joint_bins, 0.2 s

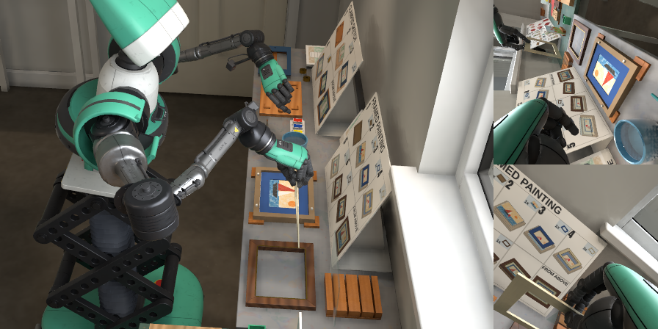R joints 116 70 -96 137 55 -74 72, 477 -183 249, 20 0 -98, 98 0 20, 0, tips 16 40 124, 24 52 125, 7 53 125, -10 42 56, -22 42 51. L joints 2 51 18 127 85 -71 -80, 462 267 176, 65 0 -76, 0 100 -1, 26, tips 15 -18 124, 15 -75 125, 6 -43 74, -10 -40 66, -22 -39 60. Torso joints 214. Base. Camera 368 -1507 1316, -1 79 -61, 100 4 4

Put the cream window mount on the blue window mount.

124 90 128 112 140 114 145 1 128 128 128 128 128 128 128 128 128 128 128 128 128 128 128 127 127 128 128 127 128 127 70 128 128 128 128 128 128 128 128 128 128 128 128 128 128 128 129 128 128 128
